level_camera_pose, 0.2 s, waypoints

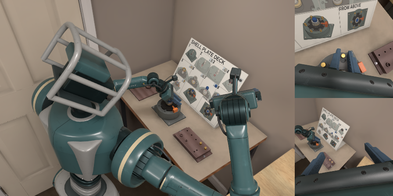R 272 533 581, 33 49 81, 91 -38 -14, 110. L 168 954 993, 69 72 -4, -6 -1 -100, 19. Base. Camera 1037, 0 68 73, 100 1 0
R568633395533549581591462486110 L542739498569572496494499400019 B500500500

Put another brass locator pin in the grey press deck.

L541737498
